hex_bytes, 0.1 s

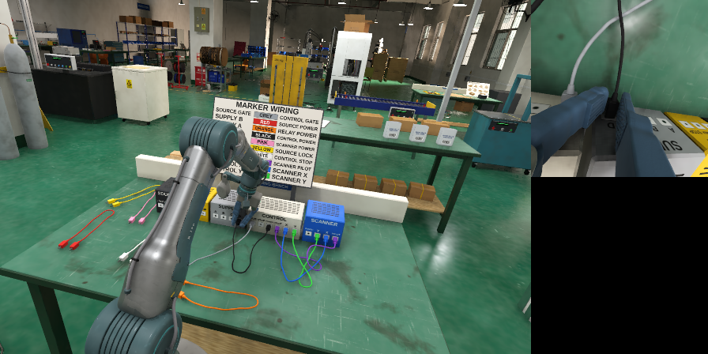R -64 635 961, -24 97 5, -95 -24 21, 17. Base. Camera 1481, 3 41 91, 100 -8 0

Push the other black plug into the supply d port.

80C8067F6800800800AE5800800800
